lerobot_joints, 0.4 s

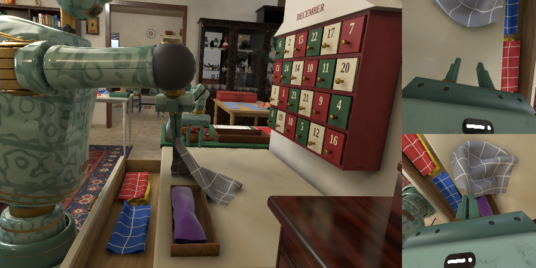R joints 108 21 -88 115 122 -106 53, 451 -20 926, 10 8 -99, 96 -27 7, 4. L joints 85 54 -78 98 126 -90 -37, 530 218 831, -8 -41 -91, -97 22 -1, 38. Torso joints 224. Base. Camera 415 -885 1118, 12 97 -21, 99 -11 6
{"right_j1.pos": 108.1, "right_j2.pos": 21.1, "right_j3.pos": -87.9, "right_j4.pos": 115.2, "right_j5.pos": 122.0, "right_j6.pos": -105.6, "right_j7.pos": 53.1, "right_grip.pos": 3, "left_j1.pos": 85.1, "left_j2.pos": 54.3, "left_j3.pos": -78.3, "left_j4.pos": 98.3, "left_j5.pos": 126.3, "left_j6.pos": -89.8, "left_j7.pos": -36.6, "left_grip.pos": 34, "t1.pos": 223.8, "forward.pos": 0.0, "left.pos": 0.0, "turn_left.pos": 0.0}

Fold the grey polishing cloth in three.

{"right_j1.pos": 115.6, "right_j2.pos": 18.4, "right_j3.pos": -86.5, "right_j4.pos": 109.9, "right_j5.pos": 131.5, "right_j6.pos": -110.3, "right_j7.pos": 48.2, "right_grip.pos": 5, "left_j1.pos": 79.1, "left_j2.pos": 58.9, "left_j3.pos": -73.4, "left_j4.pos": 100.1, "left_j5.pos": 132.5, "left_j6.pos": -81.6, "left_j7.pos": -42.9, "left_grip.pos": 34, "t1.pos": 223.8, "forward.pos": 0.0, "left.pos": 0.0, "turn_left.pos": 0.0}
